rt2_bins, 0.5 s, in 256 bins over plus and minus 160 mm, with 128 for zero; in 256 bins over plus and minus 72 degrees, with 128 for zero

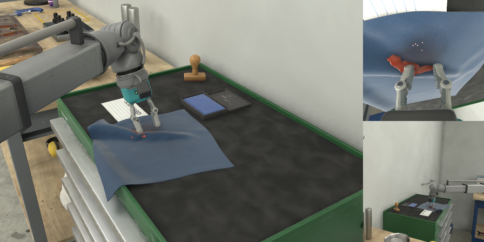R 472 -720 21, -27 -14 -95, -9 -98 17, 28. Camera -209 -405 448, 75 -44 -49, -51 -86 -1

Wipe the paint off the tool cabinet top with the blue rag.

0 113 115 122 142 104 137 151
